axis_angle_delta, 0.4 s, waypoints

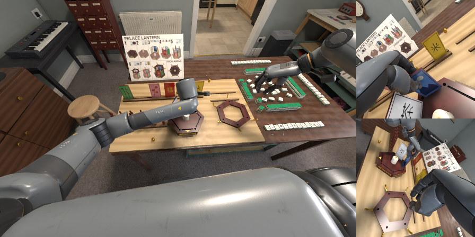R 453 -443 266, 1 1 -100, 57 82 1, 11, tips 17 33 123, 25 60 125, 6 61 125, -13 40 67. L 568 -117 143, 9 -1 -100, -99 8 -9, 2, tips 17 -37 124, 24 -56 125, 6 -56 125, -14 -43 56. Base. Head -8 58. Camera 119 -11 647, 53 -8 -84, -14 -99 0

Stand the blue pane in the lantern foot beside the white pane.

right position: 0.0 0.1 0.0; gripper: 1.1; thumb: 0.0 0.0 0.0; index: 0.0 0.0 0.0; middle: 0.0 0.0 0.0; ring: 0.0 0.0 0.0
left position: 0.0 0.0 0.0; gripper: 1.2; thumb: 0.0 0.5 0.0; index: 0.0 -0.5 0.0; middle: 0.0 -0.5 0.0; ring: 0.0 0.1 0.3
base: 0.0 0.0 0.0
